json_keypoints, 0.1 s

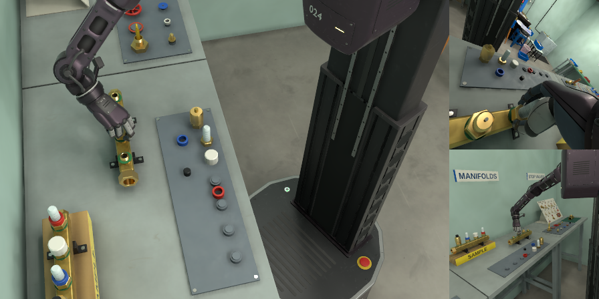R 454 -294 84, 1 0 -100, -34 94 0, 25, tips 12 21 104, 20 57 105, 5 59 105, -8 34 54, -18 33 49. Base. Camera 786 498 1123, -38 -46 -80, -77 63 0
{"arm": {"points": [453.5, -293.9, 204.4, 461.9, -314.8, 84.5, 446.7, -272.7, 84.4], "thumb": [11.9, 20.8, 104.3], "index": [20.4, 57.3, 105.3], "middle": [5.5, 59.0, 105.2], "ring": [-8.4, 34.0, 54.0], "little": [-17.7, 33.1, 48.9]}, "base": [0.0, 0.0, 0.000]}

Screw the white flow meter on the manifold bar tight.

{"arm": {"points": [454.0, -293.7, 204.6, 454.0, -308.3, 84.6, 455.4, -279.3, 84.6], "thumb": [14.9, 38.8, 99.3], "index": [18.4, 46.3, 103.3], "middle": [4.5, 49.0, 102.2], "ring": [-8.5, 34.0, 52.1], "little": [-16.7, 33.1, 46.8]}}
